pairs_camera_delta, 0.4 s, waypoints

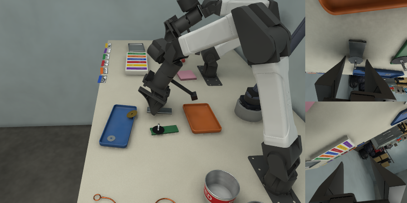R 50 -226 987, -84 50 22, -5 33 -94, 75. L 11 24 830, -51 68 53, -17 53 -83, 56. Camera 1309, 4 -82 -57

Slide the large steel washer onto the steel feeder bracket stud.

L: position x=+11 y=-14 z=-12 rotation rx=-0.5 ry=-0.1 rz=-1.1 grip=+1
